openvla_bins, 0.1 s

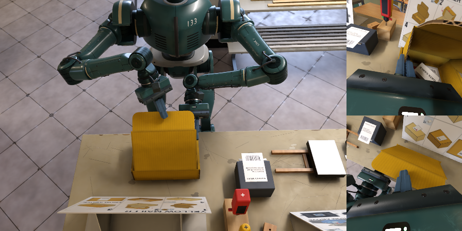R -33 -4 1063, 33 83 45, -81 49 -33, 0. L 80 78 1139, 3 97 -25, -100 4 1, 2. Base. Camera 1090, -4 -60 -80

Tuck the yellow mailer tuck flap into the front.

129 130 134 124 129 127 0 128 128 128 128 128 128 0 128 128 128
